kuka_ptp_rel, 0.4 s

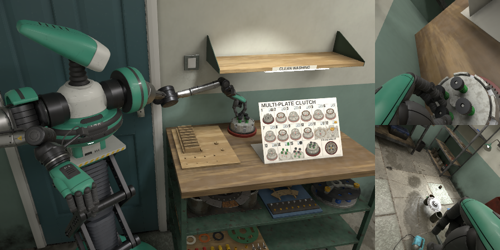R joints 112 71 -98 124 69 -63 48, 485 -202 278, 13 2 -99, 97 21 13, 5, tips 15 32 125, 16 61 126, 7 43 74, -10 40 66, -21 39 59. L joints -34 54 76 59 51 -63 -4, 109 870 103, -1 0 -100, -45 -90 1, 13, tips 22 -32 124, 26 -60 125, 6 -59 124, -10 -42 56, -22 -41 51. Torso joints 314. Base. Camera 1076 -389 801, -67 59 -44, 66 75 0

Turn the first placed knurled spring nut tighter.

R: PTP_REL {A1 0.06, A2 -0.03, A3 0.03, A4 0.10, A5 -0.02, A6 -0.10, A7 0.10}
R: GRIP(5.1)
L: PTP_REL {A1 1.02, A2 2.38, A3 1.83, A4 -6.42, A5 7.88, A6 -1.38, A7 -17.08}
L: GRIP(0.6)
L: SET_thumb({thumb_x -2.3, thumb_y 0.7, thumb_z -0.3})
L: SET_index({index_x 0.2, index_y -1.0, index_z 0.4})
L: SET_middle({middle_x -0.4, middle_y 0.7, middle_z -1.0})
